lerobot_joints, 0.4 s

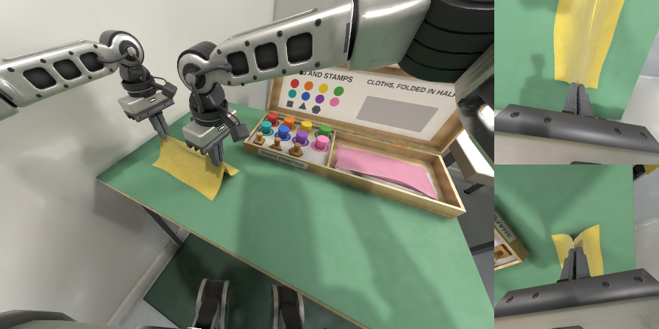R joints 112 -5 -109 81 -65 72 18, 404 101 92, 3 4 -100, -88 48 0, 3. L joints 92 50 -87 84 -86 94 -84, 501 279 92, -2 -5 -100, -88 48 -1, 2. Torso joints 233. Base. Head 4 47. Camera 120 6 386, 68 5 -73, 7 -100 0
{"right_j1.pos": 111.9, "right_j2.pos": -5.0, "right_j3.pos": -109.1, "right_j4.pos": 81.0, "right_j5.pos": -65.2, "right_j6.pos": 71.8, "right_j7.pos": 17.8, "right_grip.pos": 2, "left_j1.pos": 92.0, "left_j2.pos": 49.6, "left_j3.pos": -86.7, "left_j4.pos": 84.1, "left_j5.pos": -86.0, "left_j6.pos": 94.2, "left_j7.pos": -84.1, "left_grip.pos": 2, "t1.pos": 233.1, "forward.pos": 0.0, "left.pos": 0.0, "turn_left.pos": 0.0, "pan.pos": 4.0, "tilt.pos": 46.9}

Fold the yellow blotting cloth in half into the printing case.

{"right_j1.pos": 116.4, "right_j2.pos": -4.1, "right_j3.pos": -105.8, "right_j4.pos": 80.5, "right_j5.pos": -63.1, "right_j6.pos": 76.7, "right_j7.pos": 16.4, "right_grip.pos": 0, "left_j1.pos": 96.1, "left_j2.pos": 50.0, "left_j3.pos": -84.2, "left_j4.pos": 84.8, "left_j5.pos": -84.1, "left_j6.pos": 98.4, "left_j7.pos": -82.4, "left_grip.pos": 0, "t1.pos": 233.1, "forward.pos": 0.0, "left.pos": 0.0, "turn_left.pos": 0.0, "pan.pos": 4.0, "tilt.pos": 46.9}
